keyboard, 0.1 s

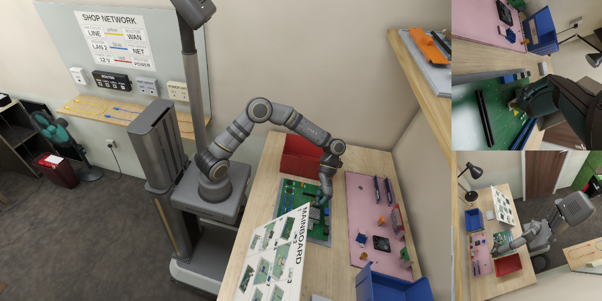R 329 771 513, -39 92 -3, 7 0 -100, 0, tips 22 37 101, 20 45 103, 4 50 105. Base. Camera 839, -2 69 72, 100 3 0

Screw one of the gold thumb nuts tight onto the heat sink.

> thumb -1 -7 3 index 1 2 1 middle 0 6 4
